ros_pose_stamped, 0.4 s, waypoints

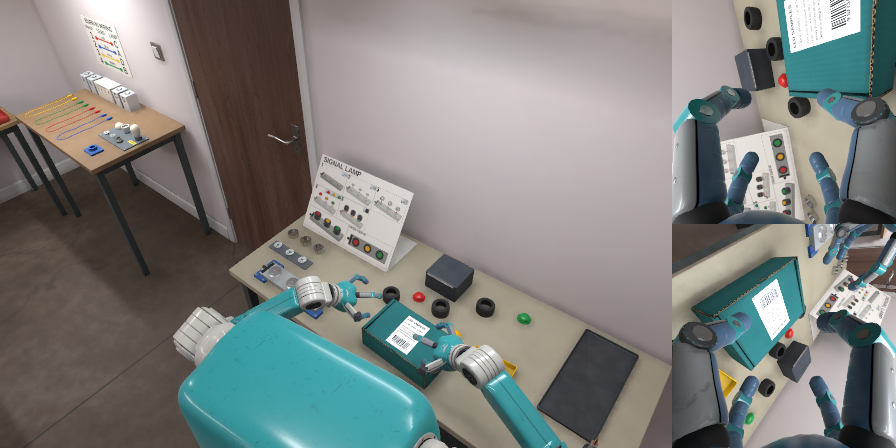R 397 -79 219, 40 67 -62, 84 1 55, 80, tips 0 -47 123, 46 0 123, 0 47 123, -46 0 123. L 463 156 191, 71 -32 -62, -69 -46 -55, 79, tips 0 46 123, 46 0 123, 0 -46 123, -46 0 123. Base. Camera -286 -325 1237, 61 46 -65, 55 -83 -7
right_pose: {position: {x: 0.3970, y: -0.0790, z: 0.2193}, orientation: {x: -0.559, y: -0.707, z: -0.430, w: 0.055}}
right_gripper: {position: 0.0796}
right_thumb: {thumb_x: 0.0000, thumb_y: -0.0465, thumb_z: 0.1233}
right_index: {index_x: 0.0461, index_y: 0.0000, index_z: 0.1230}
right_middle: {middle_x: 0.0000, middle_y: 0.0465, middle_z: 0.1232}
right_ring: {ring_x: -0.0461, ring_y: 0.0000, ring_z: 0.1232}
left_pose: {position: {x: 0.4629, y: 0.1557, z: 0.1912}, orientation: {x: -0.740, y: 0.513, z: -0.428, w: 0.078}}
left_gripper: {position: 0.0791}
left_thumb: {thumb_x: 0.0000, thumb_y: 0.0464, thumb_z: 0.1231}
left_index: {index_x: 0.0461, index_y: 0.0000, index_z: 0.1234}
left_middle: {middle_x: 0.0000, middle_y: -0.0461, middle_z: 0.1232}
left_ring: {ring_x: -0.0463, ring_y: 0.0000, ring_z: 0.1230}
base: {forward: 0.0000, left: 0.0000, turn_left: 0.000}

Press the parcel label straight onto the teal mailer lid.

finished: true
